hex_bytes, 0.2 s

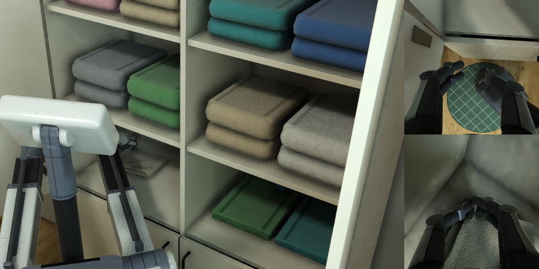R -275 1139 1828, 36 69 63, 92 -38 -10, 2, tips 0 -8 142, 12 8 143, -12 14 145. L -467 1079 1489, 20 93 31, 84 0 -54, 26, tips 0 22 145, 12 -21 147, -12 -21 147. Camera 2026, 1 51 86, 100 -2 0

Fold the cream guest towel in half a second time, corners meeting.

8007FB802800800800F978007D281A80081F81680081B810800800800800800800CA5800800800800800800800800800
